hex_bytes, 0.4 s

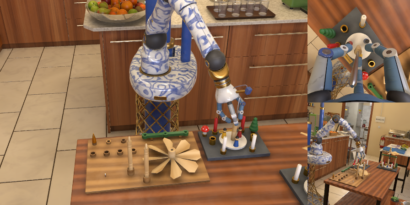R 313 773 1097, 36 91 -20, -84 22 -50, 33, tips 0 -25 147, 21 12 147, -21 12 146. Base. Camera 901, 0 53 84, 100 0 0

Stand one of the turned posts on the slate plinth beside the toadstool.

7F2803581800800800A3F8007D78018218128027DE81E802800800800
